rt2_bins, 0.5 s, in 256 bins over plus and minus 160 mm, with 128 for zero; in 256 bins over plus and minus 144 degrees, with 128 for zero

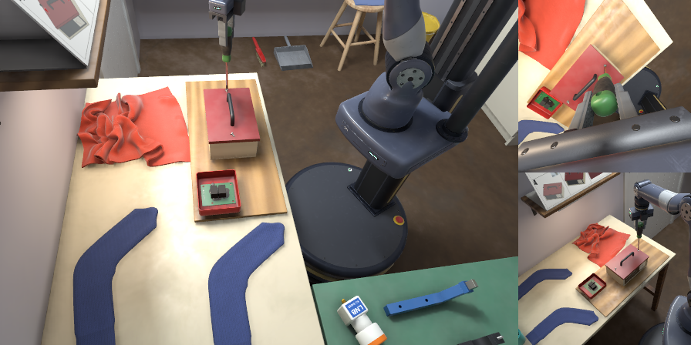R 416 -331 287, 0 1 -100, -80 -60 -1, 32. Base. Camera 857 418 843, -38 -47 -80, -83 55 8

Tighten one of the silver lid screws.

0 127 130 128 128 127 183 254 128 128 128
